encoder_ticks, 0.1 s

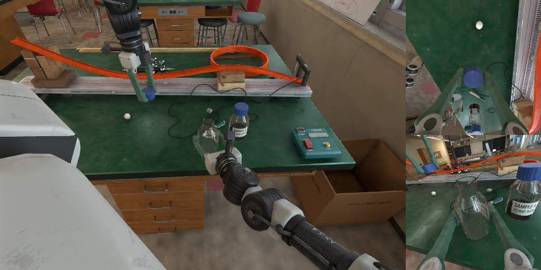R joints 81 -17 -101 57 10 -17 -113, 563 396 63, 47 85 -25, 87 -48 1, 66. L joints -11 126 7 89 -51 29 45, 516 639 164, 8 -3 -100, 93 36 6, 45. Torso joints 495. Camera 162 55 586, 54 48 -69, 67 -74 0
2968,1849,897,2698,2166,1850,758,66,1920,3484,2126,3057,1466,2382,2564,45,495

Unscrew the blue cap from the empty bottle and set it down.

2961,1844,894,2684,2169,1859,758,57,1810,3513,2110,2976,1530,2414,2412,36,495
